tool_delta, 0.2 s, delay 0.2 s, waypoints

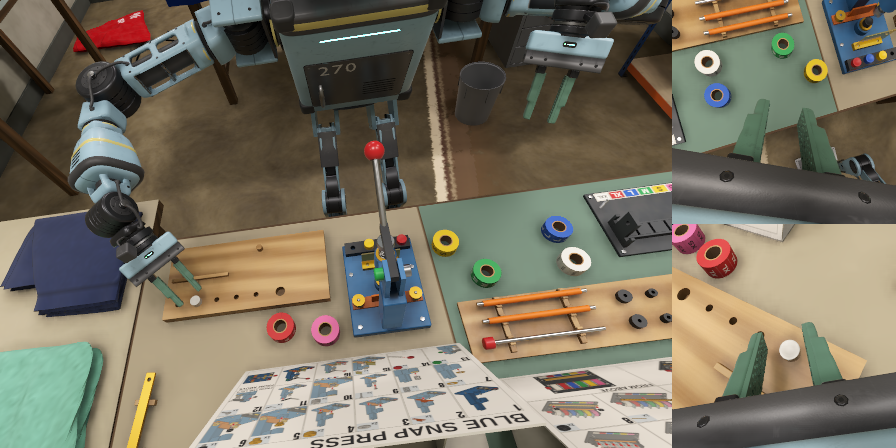R -370 668 270, 54 66 -53, -70 0 -71, 34. L 312 451 488, -19 85 -49, -93 0 37, 28. Base. Camera 734, -8 84 53, 100 9 0

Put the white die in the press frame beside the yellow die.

R481499518501501500500 L500499500 B501500500
